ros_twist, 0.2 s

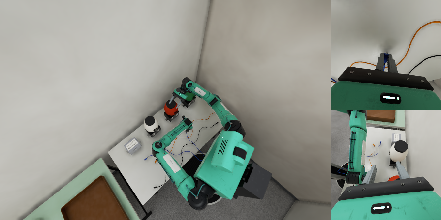R 559 -215 1176, 13 73 -67, 98 -1 18, 58. L 412 -207 805, 3 -3 -100, -73 -68 -1, 11. Base. Camera 210 264 2202, 32 -34 -88, -81 -59 -7

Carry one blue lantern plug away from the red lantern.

right_twist: {linear: {x: 0.000, y: 0.000, z: 0.000}, angular: {x: 0.00, y: 0.00, z: 0.00}}
right_gripper: {position: 0.058}
left_twist: {linear: {x: 0.098, y: -0.107, z: -0.083}, angular: {x: 0.15, y: 0.09, z: 0.00}}
left_gripper: {position: 0.000}
cmd_vel: {linear: {x: 0.000, y: 0.000}, angular: {z: 0.00}}
